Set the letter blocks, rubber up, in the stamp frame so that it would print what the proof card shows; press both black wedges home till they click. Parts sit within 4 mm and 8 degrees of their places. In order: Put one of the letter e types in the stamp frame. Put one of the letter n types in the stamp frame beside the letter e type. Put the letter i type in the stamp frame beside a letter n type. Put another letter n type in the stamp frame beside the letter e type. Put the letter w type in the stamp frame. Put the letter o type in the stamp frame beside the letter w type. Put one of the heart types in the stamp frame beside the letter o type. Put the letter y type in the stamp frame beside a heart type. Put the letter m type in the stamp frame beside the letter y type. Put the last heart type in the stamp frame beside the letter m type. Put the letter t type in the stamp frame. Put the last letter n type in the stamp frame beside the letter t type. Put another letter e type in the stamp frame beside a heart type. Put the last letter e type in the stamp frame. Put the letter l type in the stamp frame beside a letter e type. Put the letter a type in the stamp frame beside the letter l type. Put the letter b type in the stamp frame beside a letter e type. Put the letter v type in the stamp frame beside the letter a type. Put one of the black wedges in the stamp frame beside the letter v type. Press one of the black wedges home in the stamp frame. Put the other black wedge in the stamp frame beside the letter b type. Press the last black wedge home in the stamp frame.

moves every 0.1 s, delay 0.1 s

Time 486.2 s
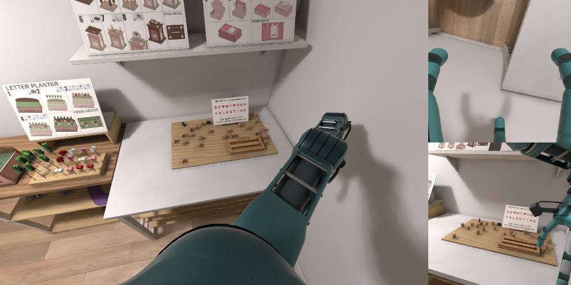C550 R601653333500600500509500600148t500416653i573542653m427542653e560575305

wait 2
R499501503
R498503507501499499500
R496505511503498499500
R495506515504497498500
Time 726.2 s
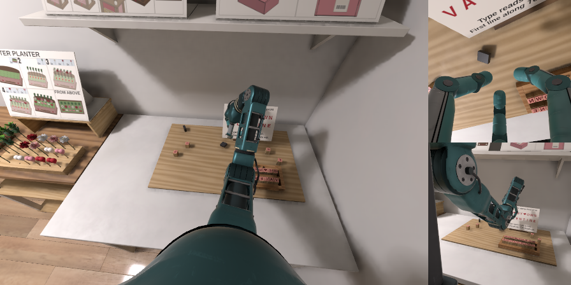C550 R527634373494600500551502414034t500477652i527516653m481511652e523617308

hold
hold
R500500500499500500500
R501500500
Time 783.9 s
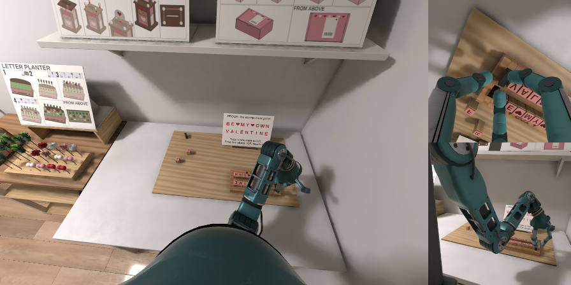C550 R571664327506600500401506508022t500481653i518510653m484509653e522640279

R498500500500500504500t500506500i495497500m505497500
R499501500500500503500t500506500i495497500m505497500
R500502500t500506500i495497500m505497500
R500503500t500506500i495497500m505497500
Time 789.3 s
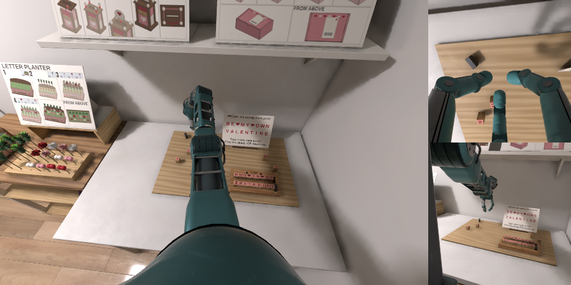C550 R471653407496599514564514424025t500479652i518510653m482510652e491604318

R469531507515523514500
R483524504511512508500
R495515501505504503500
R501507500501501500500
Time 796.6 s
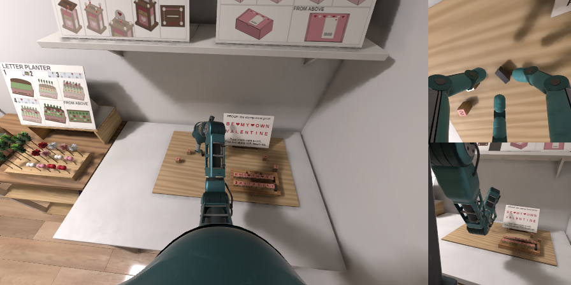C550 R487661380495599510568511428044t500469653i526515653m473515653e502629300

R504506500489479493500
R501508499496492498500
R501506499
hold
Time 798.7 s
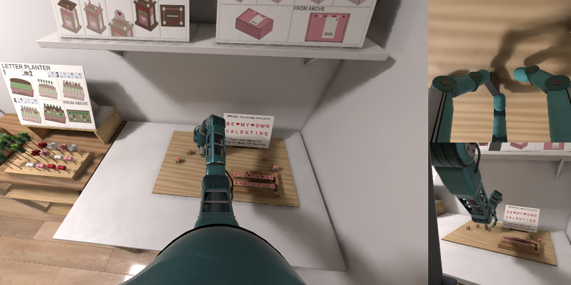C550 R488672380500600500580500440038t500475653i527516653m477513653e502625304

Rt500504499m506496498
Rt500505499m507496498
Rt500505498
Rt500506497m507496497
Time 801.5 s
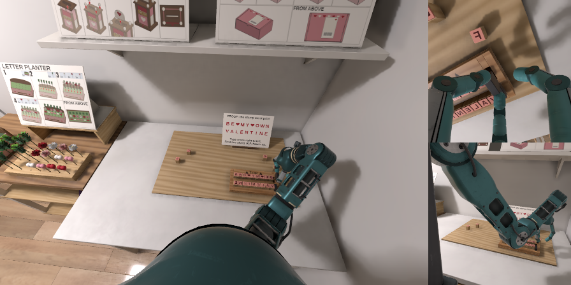C550 R575663337501600500544499410037t500476652i527516653m478513653e539633280

R498506500
hold
hold
hold
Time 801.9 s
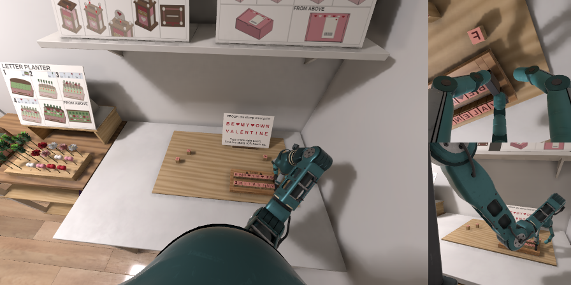C550 R575665337502600500544499410037t500476652i527516653m478513653e538634279

hold
R499501501501501501500
R498502500502503502500
R498503499
R498503500
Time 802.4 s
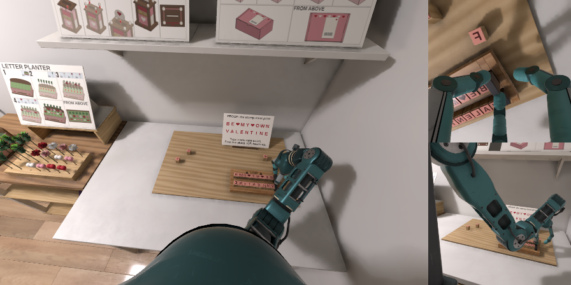C550 R574665337500600502541501409037t500476652i527516653m478513653e538635278

R499503500
R500503500
R500502500
R500502500
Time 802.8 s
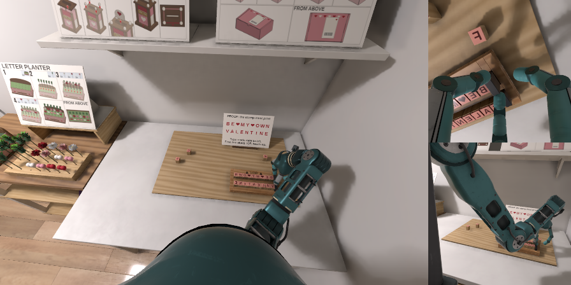C550 R574667338500600502541501409036t500476652i527516653m478513653e537635278

hold
hold
hold
Rt500496499m497502500
Rm496502500
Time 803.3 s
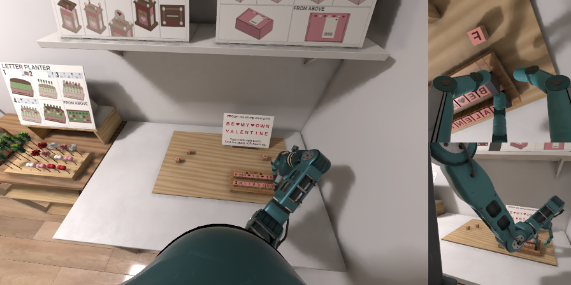C550 R574667338500600502541501409037t500476652i527516653m478513653e537635278

hold
Rt500495499m496502500
Rt500495501
Rt500497501m497501501
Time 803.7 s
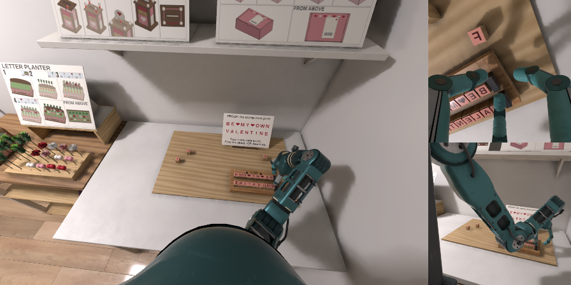C550 R574667338500600502541501409042t500470651i527516653m476514652e537635278

Rm500500501
Rm502499501
Rm503498501
Rm503498501
hold
Rm499500500
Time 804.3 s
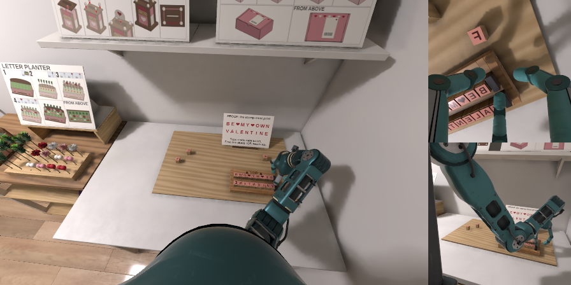C550 R574667338500600501541501409041t500469652i527516653m479512654e537635278

R500499500t500502501i497498500m505497499
R500494500t500504501i495497500m507496499
R500490500t500505500
R499492500t500506500i495497500m506497500
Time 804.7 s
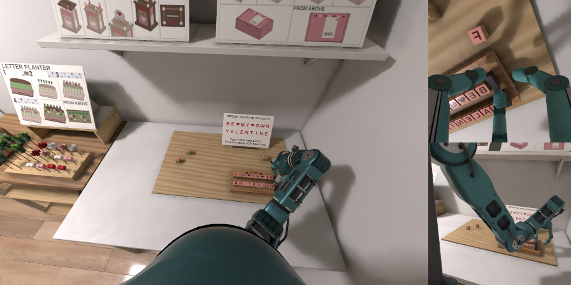C550 R574665338500600502541501409034t500471653i524514653m483510653e538634278

R498497500t500506500i495497500m505497500
R497499501499500500500t500506500i495497500m505497500
R497500501t500506500i495497500m506497500
R498500501499500500500t500506500i495497500m506497500
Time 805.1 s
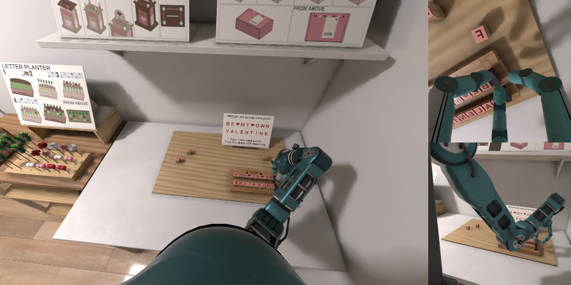C550 R573664338500600501541501409020t500479653i518511653m489506653e538634279

R498500500t500506500i495497500m506497500
R498500500t500506499i495497499m505497499
Rt500506499i495497499m503498499
R499502500t500505500i495497500
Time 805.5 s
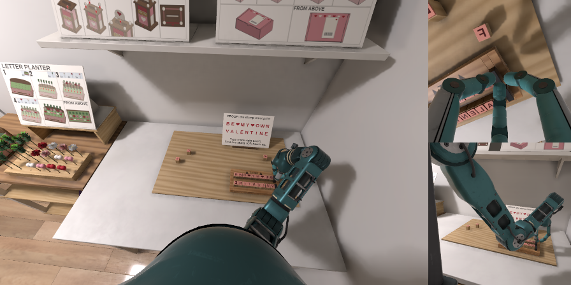C550 R572664338500600500541500409006t500486652i513507653m495503653e537634279

R499503500t500504500
R500505500t500505500i496497500
R500507500t500506500i494497500
R500507500t500506499i494497499
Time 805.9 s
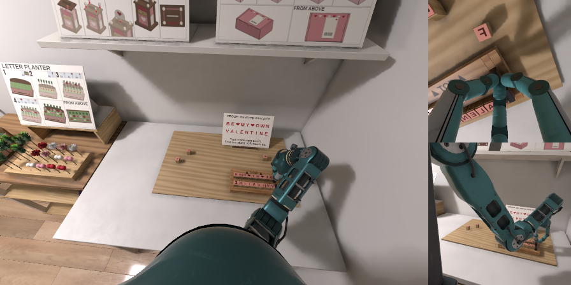C550 R572666338500600500541500409001t500490653i509505653m495503653e537635278

R500505500t500505498i494497497m506497497
R500506500t500509495i489493493m511494494
R500507500t500513493i484491489m516491490
R500507500m516491490
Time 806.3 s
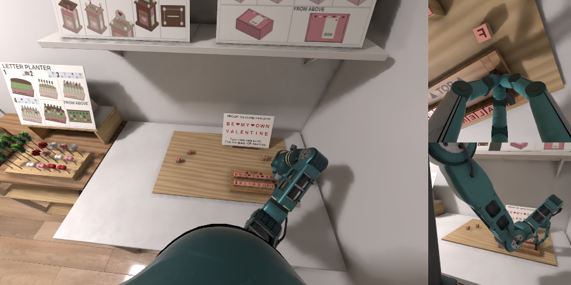C550 R572666338500600501541501409000t500492653i507504653m495503653e537635279

hold
hold
R500508500
R500509500
hold
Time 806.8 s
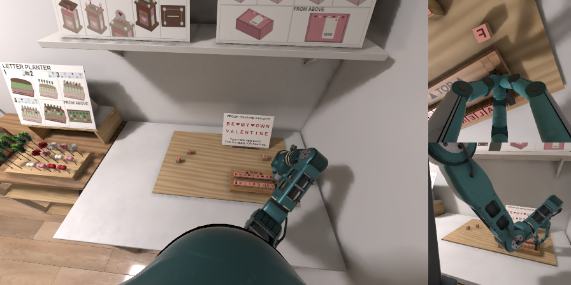C550 R572667339500600501541501409000t500493653i507504653m495503653e537635279

hold
R500500500498500501500t500505498i491495495m509495495
R500490498t500473507i520512506m479512507
R497474486504504501500t500443505i553531504m444532504
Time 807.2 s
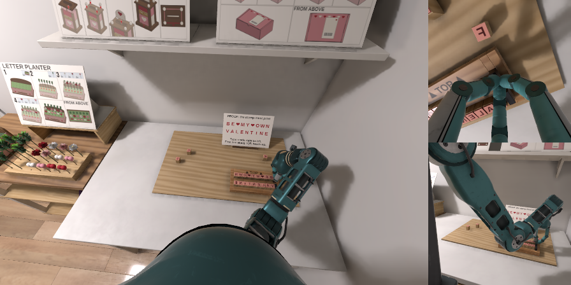C550 R572665337499600499541500409003t500488655i509505654m493504654e537635279

R493461471509507502500t500431499i561535500m438536500
R490459461512509501500t500448493i549528494m450529493
R490462459514509500500t500473493
R490467461514509499500
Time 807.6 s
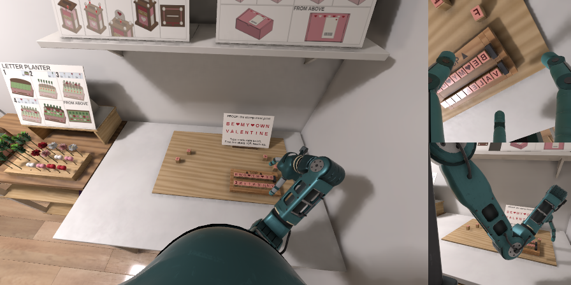C550 R569649324500599517530516406145t500418653i570540654m431540654e536640269

R491471466514509498500
R493478474510507498500
R495486483506504498500t500501500
R497494493
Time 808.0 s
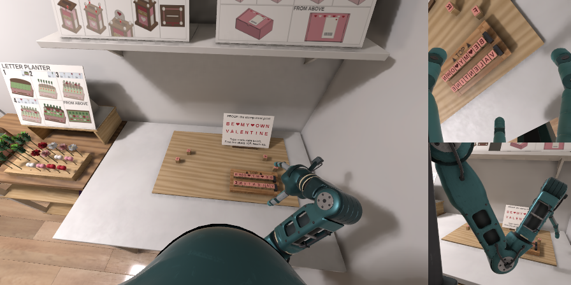C550 R566639313506594532521530407148t500415652i573542653m427542652e532644260

R499499499501501500500
hold
R500500500
hold
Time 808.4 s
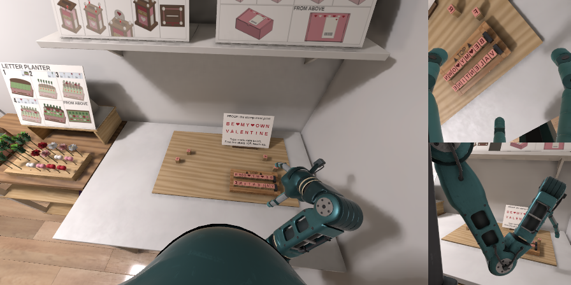C550 R565639312506594533521531407148t500416652i573542653m427542652e532644259

hold
hold
hold
hold
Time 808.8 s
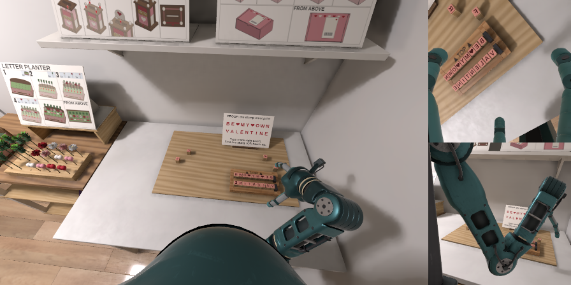C550 R565639312506594533521531407148t500416652i573542653m427542652e532644259

hold
hold
hold
hold
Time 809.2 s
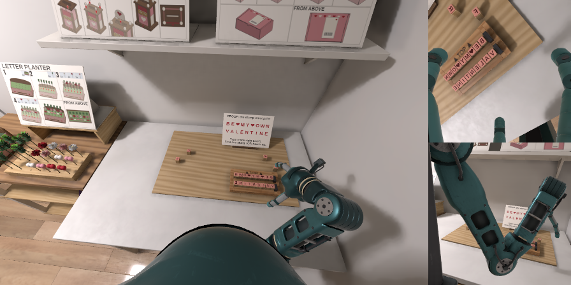C550 R565638312506594533521531407148t500416652i573542653m427542652e532644259

done
